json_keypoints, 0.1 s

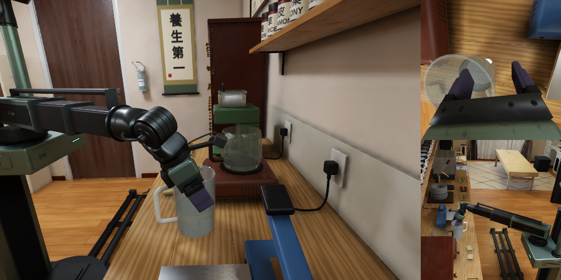R 716 -347 121, 43 14 -89, 24 -97 -4, 75. Camera 748 -807 379, -1 96 -28, 100 0 -3
{"arm": {"points": [664.0, -363.3, 228.1, 704.6, -300.4, 123.0, 727.3, -392.8, 119.6]}}

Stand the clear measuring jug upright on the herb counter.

{"arm": {"points": [664.0, -363.4, 233.7, 704.7, -300.4, 128.7, 727.4, -392.8, 125.2]}}
